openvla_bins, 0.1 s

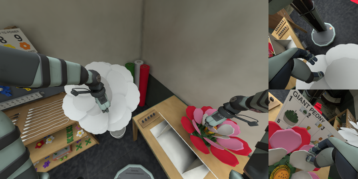R 456 219 536, 28 62 73, -92 39 2, 0, tips 12 32 104, 20 42 105, 5 41 105, -9 36 47. L -182 96 508, -31 32 89, -58 -81 9, 31, tips 13 -18 104, 20 -61 106, 5 -61 105, -8 -34 55. Base. Camera 825, 0 -71 -71

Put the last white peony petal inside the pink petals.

127 128 128 128 128 128 0 128 128 128 128 128 128 128 128 128 128 128 128 128 128 128 128 128 128 99 128 128 128 128 128 128 128 128 128 128 128 128 128 128 128
